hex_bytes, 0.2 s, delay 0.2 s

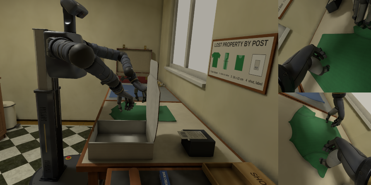R -79 363 1064, 2 100 2, 63 -3 78, 29, tips 15 26 124, 21 69 125, 4 71 125, -12 71 122, -28 73 109. L 27 354 1248, 8 99 8, -84 2 55, 29, tips 16 -26 124, 21 -69 125, 4 -71 125, -13 -71 122, -28 -73 110. Base. Camera 442, 1 23 97, 100 -5 0

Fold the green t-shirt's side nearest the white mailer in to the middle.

7B27C780F8008086A3AD68008008008008008008008008008008008008008008007F367181B8477B6931AE4800800800800800800800800800800800800800800800800800800
